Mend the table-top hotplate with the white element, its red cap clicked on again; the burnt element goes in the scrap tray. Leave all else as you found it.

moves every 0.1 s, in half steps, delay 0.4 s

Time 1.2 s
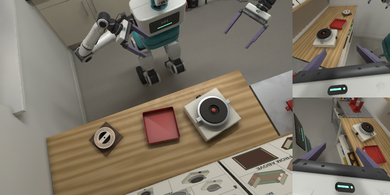C568 R480735415572567484489489401128e383747418 L598734415441561447434502575128e629743505

hold
R500496500 L500496500
R500486500e500486500 L500486500e500486500
R500474500e498472501 L500474500e499472502
R500464500e500464500 L500464500e500464500
R500454500e506458493 L500454500e499458496
R500448500e508454492 L500448500e500454494
R500450500e503454497 L500450500e499454498
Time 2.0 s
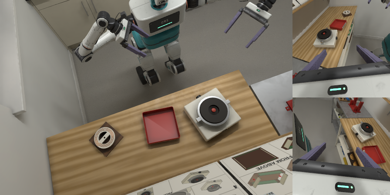C568 R480732415572567484489489401128e384746417 L598732414441561447434502575128e629742505

R500460500e499460502 L500460500e500460500
R500468500e498466501 L500468500e501466502
R500462500e500462500 L500462500e500462500
R500460500e500460500 L500462500e500462500
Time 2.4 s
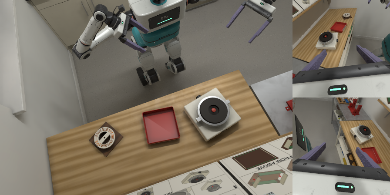C568 R480722415573567485490488401128e385736416 L598721415441561447434502575128e629732504

R500464500e499462502 L500462500e500462500
R500464500e500464500 L500464500e500462500
R500466500e498466501 L500466500e499466502
R500468500e498468501 L500468500e499468502
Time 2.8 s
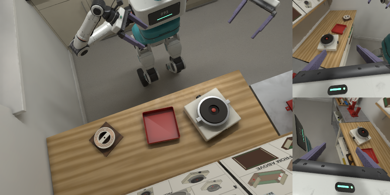C568 R480714415572567484489489401128e385727416 L598713414441561447434502575128e629723504

R500470500e500468500 L500470500e500468500
R500468500e500468500 L500468500e500468500
R500466500e500466500 L500466500e500466500
R500472500e495468505 L500472500e501468502
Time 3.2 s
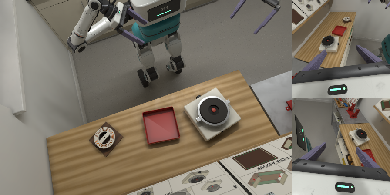C568 R480705415572567484489488401128e385719417 L598704415441561447434502575128e629715504

R500484500e489478509 L500484500e502478507
hold
hold
hold
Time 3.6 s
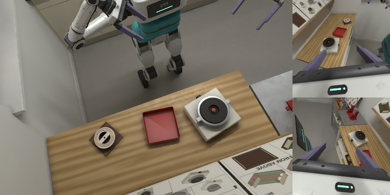C568 R480698415572567485490489401128e385712417 L598697415441561447434502575128e629708504

hold
hold
B503500496
B515500484
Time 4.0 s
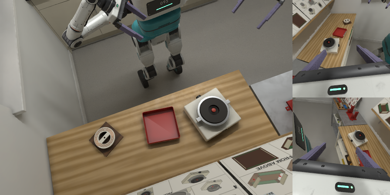C568 R480697415572567484489488401128e383709418 L598696415441561447434502575128e629705505

B531499468
L501504490 B544498455
R500502492 L498504489 B550498448
B549498449
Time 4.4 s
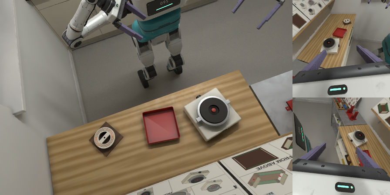C568 R479697414572567484488488401128e383709418 L598696413441561448435502576128e629705504

B540498457
B527499471
B511500488
R502498506 L504496508
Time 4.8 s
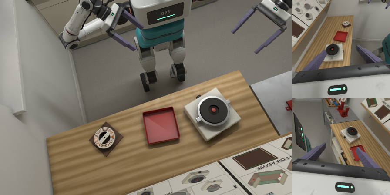C568 R473697398569567474475489404128e379709416 L590696379434561457446502584128e634705470

hold
hold
hold
hold
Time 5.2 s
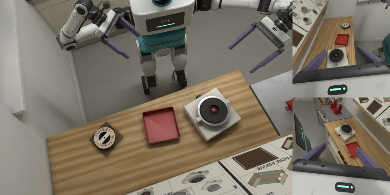C568 R469697389567567469468489406128e375709415 L584696363431562462453501588128e634705444

hold
E501502
E511517
E525541
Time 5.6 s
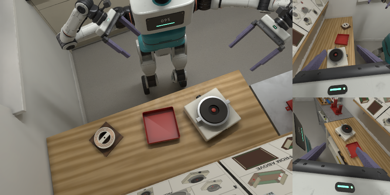C568 R469697390567567469468489406128e375709415 L584696364431561462452502588128e635705446

E537560
E537560
E525541
hold
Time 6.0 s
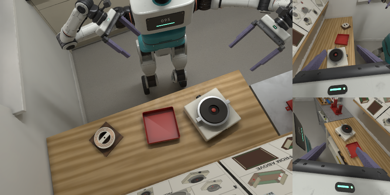C568 R469697390567567469468489406128e375709415 L584696364431561462452502588128e635705446

hold
hold
hold
hold
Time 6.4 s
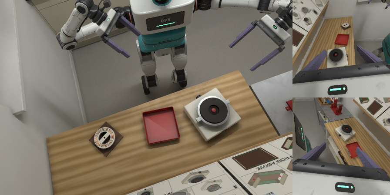C568 R469697390567567469468489406128e375709415 L584696364431561462452502588128e635705446

hold
R524514485
R550530470500500498460
R566542459503498497460
R576544453501498496460
R578546452501500496460
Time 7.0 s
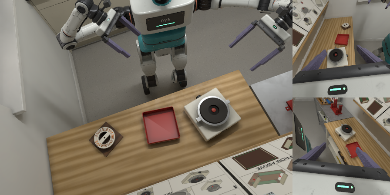C568 R470697390567567469468488406128e376709415 L584696364431561462452502588128e635705446

R578546452501500494460
R581546450501498494460
R581546450501500494461
R579546450
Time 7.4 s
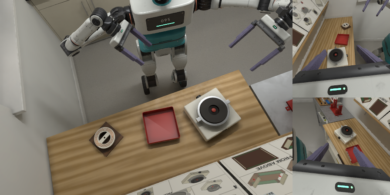C568 R485706381569566470469490406094e381711405 L584696364431561462452502588128e635705446

R578546452499500496500
R579546450501498494500
R579546450
R579546450499500496500
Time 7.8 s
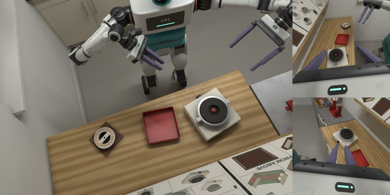C568 R503717370571565472469493405026e392716394 L584696364431561462452502588128e635705446

R579546450499500494500
R579548450501500494500
R579548450501500496500
R579548450501500496500
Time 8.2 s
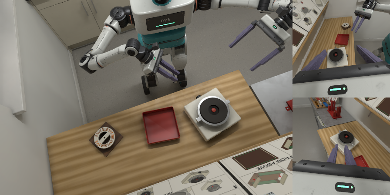C568 R521728359573563474471495405026e405722385 L584696364431561462452502588128e635705446

R577548449501500496500
R577548449499500494500
R577550449
R577550449501500496500
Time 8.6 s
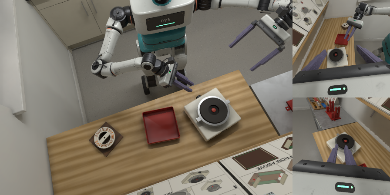C568 R539738349575561475471497404026e419728379 L584696364431561462452502588128e635705446

R574550453501500496500
R562546461501502496500
R546536469501502496500
R523518480
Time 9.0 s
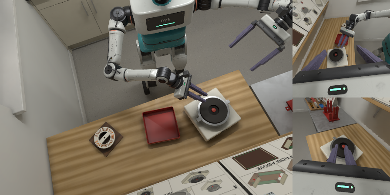C568 R556749338577559477472498404026e435733377 L584696364431561462452502588128e635705446

R506506491
R498500498
hold
R498504498
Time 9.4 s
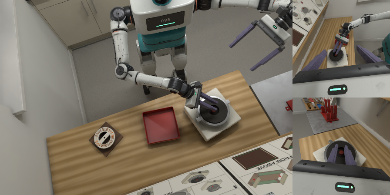C568 R569758331578558478473501404026e449736377 L584696364431561462452502588128e635705446

R499522496498500500500
R497538493
R501540494
R507532495
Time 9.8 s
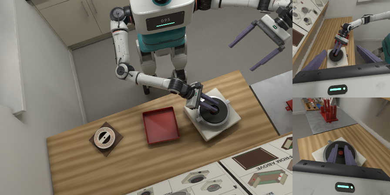C568 R569759330579557477472500404026e450737378 L584696364431561462452502588128e635705446

R509522498
R506510499
R502504500
hold
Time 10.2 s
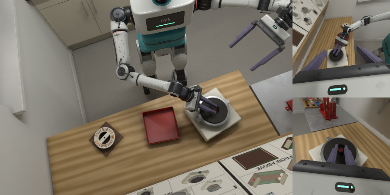C568 R569766329579557477472500404026e450740379 L584696364431561462452502588128e635705446

hold
R500500500500500500474
hold
hold
hold
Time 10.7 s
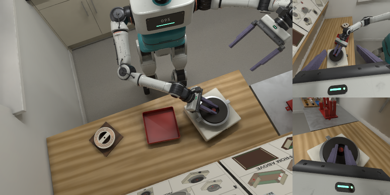C568 R570768329579557477472499404026e451741379 L584696364431561462452502588128e635705446

hold
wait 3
R500490500
R500478500
R500468500
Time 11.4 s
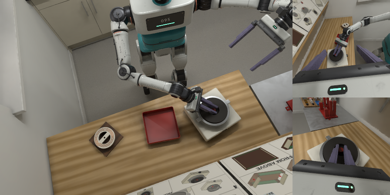C568 R570768329579557477472500404021e451741379 L584696364431561462452502588128e635705446

R498476500
R500486500
hold
R500500500
hold
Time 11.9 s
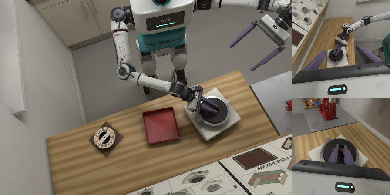C568 R570765329579557477472499404021e451739379 L584696364431561462452502588128e635705446

R497498497500502500500
R476486487500506500500
R453476473500512500500
R428482457500516500500
R411496447500518500500
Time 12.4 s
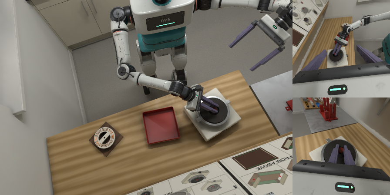C568 R570763329579557477472499404021e451739378 L584696364431561462452502588128e635705446

R405506446502520500500
R405510446500520500500
R405514446500520500500
R405518446500520500500
